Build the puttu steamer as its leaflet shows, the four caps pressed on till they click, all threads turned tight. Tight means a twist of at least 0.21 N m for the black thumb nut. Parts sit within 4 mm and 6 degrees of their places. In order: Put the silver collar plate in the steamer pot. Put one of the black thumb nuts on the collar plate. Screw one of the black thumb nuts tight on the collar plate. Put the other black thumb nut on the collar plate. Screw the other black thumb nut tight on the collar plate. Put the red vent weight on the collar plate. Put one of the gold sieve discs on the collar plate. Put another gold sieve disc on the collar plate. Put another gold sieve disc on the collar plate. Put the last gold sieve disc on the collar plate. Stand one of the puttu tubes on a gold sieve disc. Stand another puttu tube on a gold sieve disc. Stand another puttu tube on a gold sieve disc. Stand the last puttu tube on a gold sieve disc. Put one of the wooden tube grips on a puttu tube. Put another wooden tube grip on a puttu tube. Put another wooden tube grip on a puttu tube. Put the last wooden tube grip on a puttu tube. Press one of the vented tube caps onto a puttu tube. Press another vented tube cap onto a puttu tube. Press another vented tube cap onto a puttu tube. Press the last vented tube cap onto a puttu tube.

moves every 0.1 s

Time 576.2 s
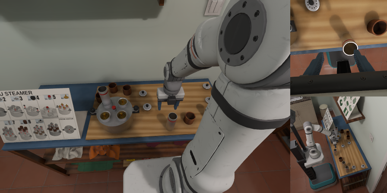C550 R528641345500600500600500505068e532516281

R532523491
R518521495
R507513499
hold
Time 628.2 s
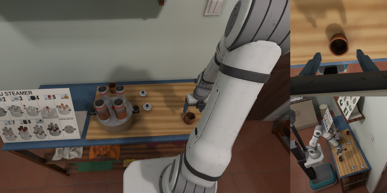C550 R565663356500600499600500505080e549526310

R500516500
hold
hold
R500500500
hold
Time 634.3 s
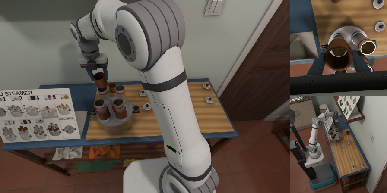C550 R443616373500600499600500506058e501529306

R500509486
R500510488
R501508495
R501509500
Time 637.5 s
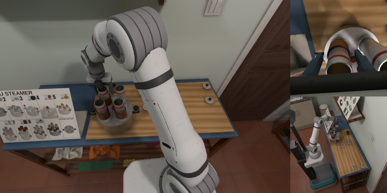C550 R443640374499600500600501506072e495534314

R497503555
R497512556
R498517554
R498520554
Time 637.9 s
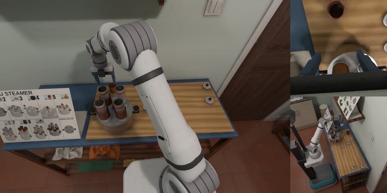C550 R442643395500600499600500506081e491546328

R498525552
R497529548501501500500
R498536539
R498541528501500500500
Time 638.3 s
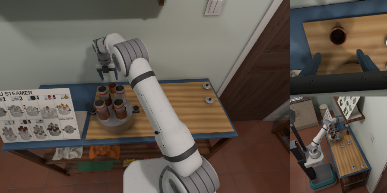C550 R441655414500600499600500505081e488565341

R500538514
R500528505
R500514500
R500505499
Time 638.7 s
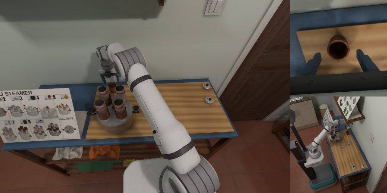C550 R441666418500600499600500505081e486573346

hold
hold
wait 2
R500506500
R500513501
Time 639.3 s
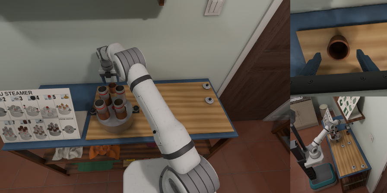C550 R441667418500600500600500505081e486573346

R500518500
R500519500
R500516499
R500513500
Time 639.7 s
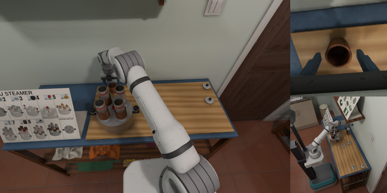C550 R441675418500600500600500505081e485577347

R500507500
hold
hold
R500500500500500500466
R500500500
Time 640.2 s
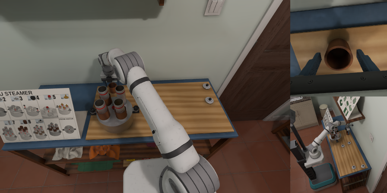C550 R441677419500600500600500505081e485578348

hold
hold
hold
hold
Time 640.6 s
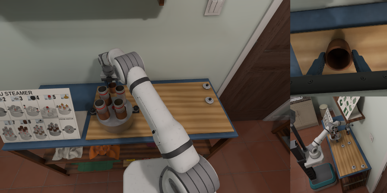C550 R441677419500600500600500505059e485578348

hold
hold
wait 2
R500482500
R501464498
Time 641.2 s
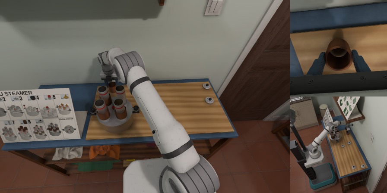C550 R441673418500600500600500505058e485577347

R504449492
R509448484
R513449476
R517451470
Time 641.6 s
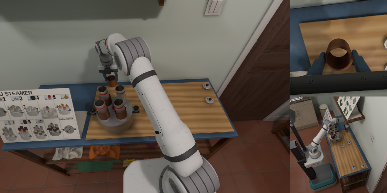C550 R445652411500600500600500505058e489561340

R518452467
R519453467
R519454467
R519454467
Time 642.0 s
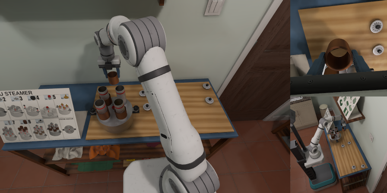C550 R452634398499600500600501505058e497543327

R519453466
R519453466
R519454466
R519457466
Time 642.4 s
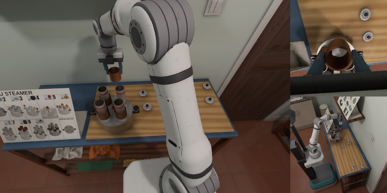C550 R460615384499600500600501505058e506529312

R519472466
R518490468
R512509480
R504518492
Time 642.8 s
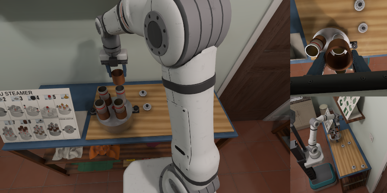C550 R466612374500600500600500505058e512523301

R500516499
hold
hold
hold
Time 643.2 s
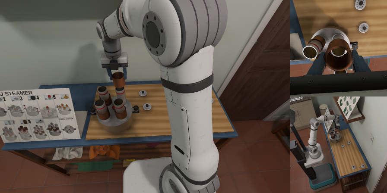C550 R466616374500600500600500505058e512523302

R500500501
hold
R500501499
R500505493
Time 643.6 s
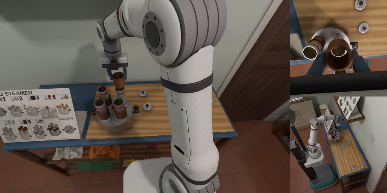C550 R466616374500600500600500505058e512523302

R499508488
R499509490
R499508496
R500509500
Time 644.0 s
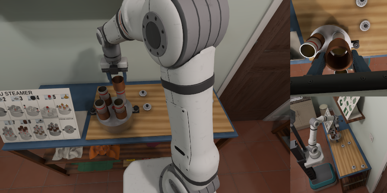C550 R466620371500600500600500505058e512523300

R500511500
R500516499
R500522500
R500529500
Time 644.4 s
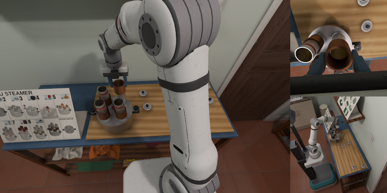C550 R466627371500600500600500505058e511524302

R500535500
R500539500
R500541500
R500533500
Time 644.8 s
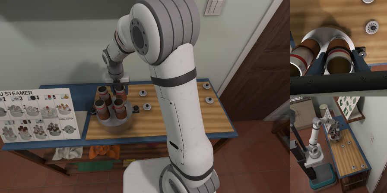C550 R466643371500600500600500505058e507528309

R500523499
R500515499
R500511500
R500506500
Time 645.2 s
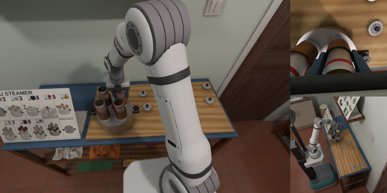C550 R466649371500600500600500505058e504530312

hold
hold
R500502500500500500513
hold
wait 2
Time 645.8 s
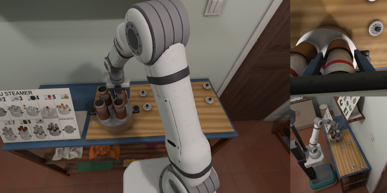C550 R466649371500600500600500505071e504530312

hold
hold
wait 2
R501483500
R501466500
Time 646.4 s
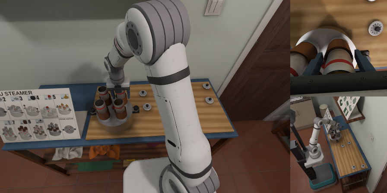C550 R466647370500600500600500505071e505530311

R501452500
R502448500
R510448503
R521454505500500500467
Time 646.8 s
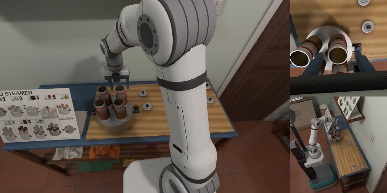C550 R466630371500600500600500505071e511524303

R536474509
R547496512
R551514513
R549523513
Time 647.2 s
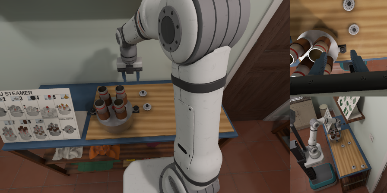C550 R484623375499600500600501505049e518522301

R542533510
R536541509
R526548506
R518552504
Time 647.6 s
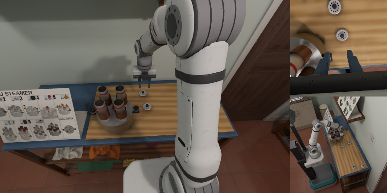C550 R498636379499600500600501505038e521524308

R511555502
R506555501
R502554501
R501550500500500500500
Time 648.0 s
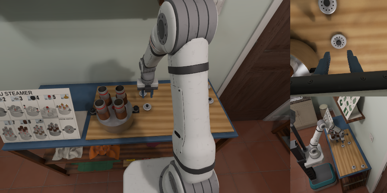C550 R502661380500600500600500505038e518532322

R500540500
R500528499
R500515499
hold
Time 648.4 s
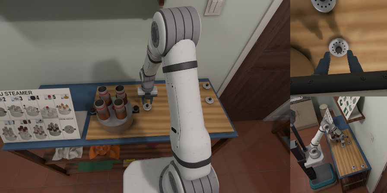C550 R502673380500600500600500505038e516538330

hold
R500499500
hold
R500503500
R500509500
